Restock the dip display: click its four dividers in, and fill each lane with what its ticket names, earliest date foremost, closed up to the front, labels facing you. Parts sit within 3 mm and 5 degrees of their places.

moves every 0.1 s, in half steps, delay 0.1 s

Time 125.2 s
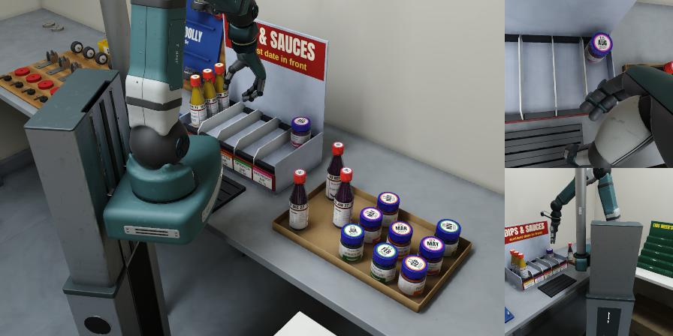C536 R485667571444582511583555504044t516517624i523576625m506576625e458560494

R559510408498592508500
R556512407498592508500
R554512408498592508500
R554514411498592508500
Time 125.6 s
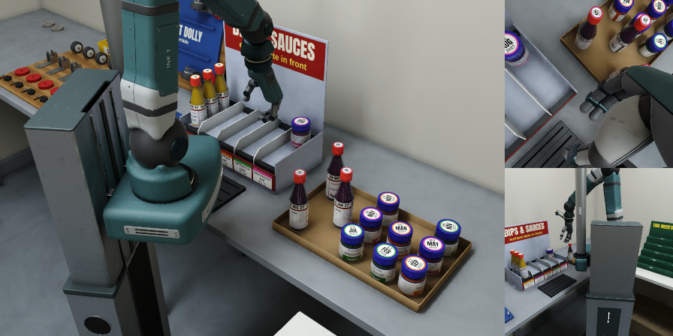C536 R498669553459579545563560451044t516517624i523576625m506576625e455558484

R553516414498592508500
R551518415499592505500
R550522416499592505500
R548526422499590505500
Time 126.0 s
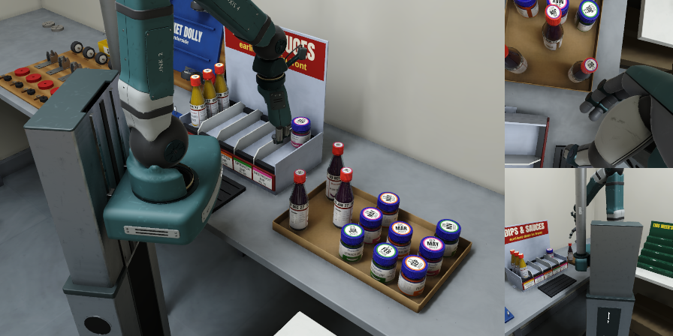C536 R510672535493578562515562423044t516517624i523576625m506576625e453558480

R545532428499584505500
R537540445498572504500
R525542464498556504500
R512528481499532503500
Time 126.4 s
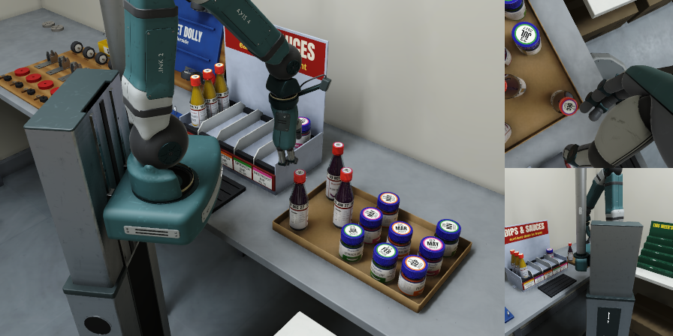C536 R520679520527579555466561428044t516517624i523576625m506576625e458558482

R503510493
R499502498500502500500
hold
hold
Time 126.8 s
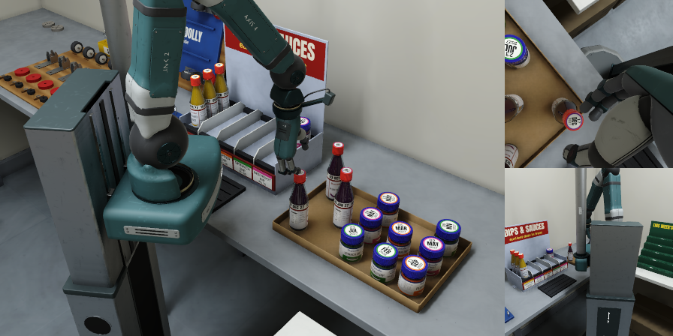C536 R522683518533580550456560434044t516517624i523576625m506576625e461559484

hold
hold
R501524502t500497500i500503500m500503500
R501548502
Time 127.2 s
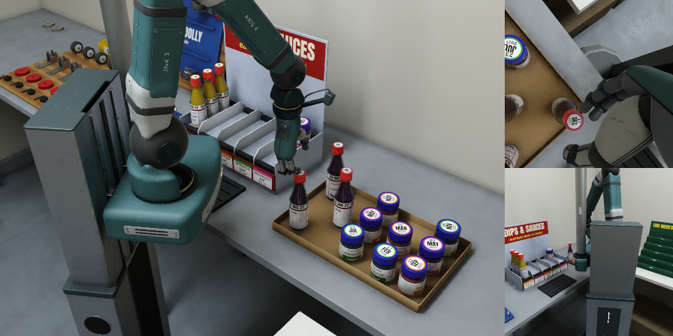C536 R522683518533580550455560434044t516517624i523576625m506576625e461559484

R503556501m500503500
R502550499
R499540498
R498528501
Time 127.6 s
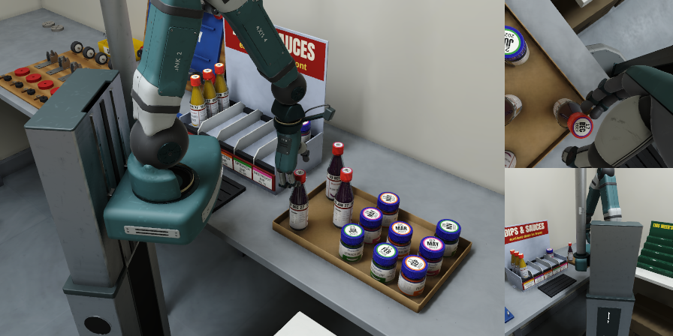C536 R522693518533580550455560433049t515515624i523579625m506579625e471561489

R500514500
R500504500
hold
hold
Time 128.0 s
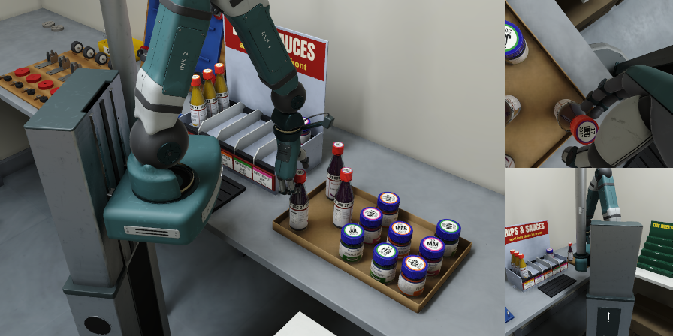C536 R522697518533580550455560433049t515515624i523579625m506580625e474563491

Rt500506500i500495500m500495500
hold
Ri500495500m500495500
Rt500503500i500495500m500495500
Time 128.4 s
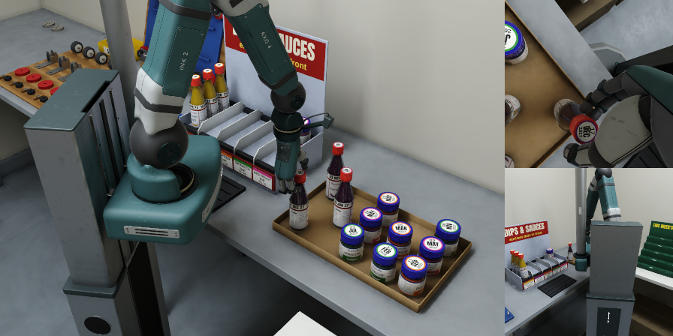C536 R522697518533580550455560433041t516519624i523575625m506575625e474563491

Rt500503500i500495500m500495500
Ri500495500m500495500
Rt499498500i500495500m501500500
Ri500495500m500501500
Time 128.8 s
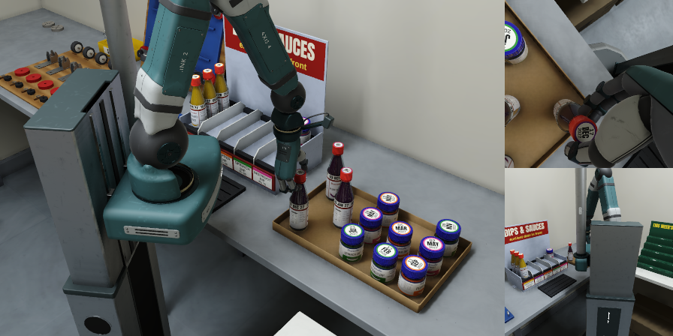C536 R522697518533580550455560433034t516521624i524569625m506571626e474562491

Rt500503500i500499500m500498500
Rt501511499i500498499m500494499
hold
R498500497t501508498m500496498
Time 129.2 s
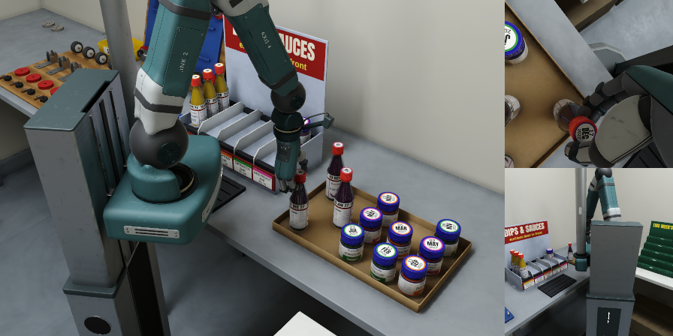C536 R522697518533580550455560433032t515522624i524568625m506571626e474562491

R497500495t501509498i499497499m500494498
R494500490502502499500t501510498i499496499
R491500485t500510498
R490498483500504500500t500511498i499495499m500494499
